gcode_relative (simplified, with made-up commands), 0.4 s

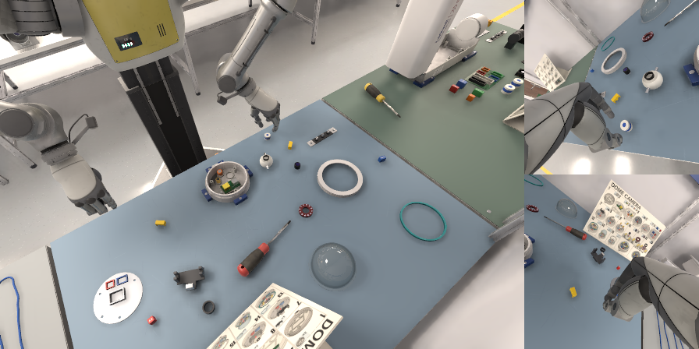R 517 -298 143, 0 1 -100, 100 0 0, 0, tips 17 40 133, 20 53 135, 7 47 73, -11 45 65. L 449 227 52, -8 12 -99, -86 -50 0, 20, tips 14 -25 135, 17 -76 136, 7 -47 80, -11 -43 71. Base. Camera 1014 -154 705, -50 31 -81, 57 82 -4

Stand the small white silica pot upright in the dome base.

T1 G91 G1 X0.4 Y-0.3 Z-0.3
T2 G91 G1 X3.7 Y-3.0 Z-25.3 A-0.1 B-0.2 C0.0 S19.3
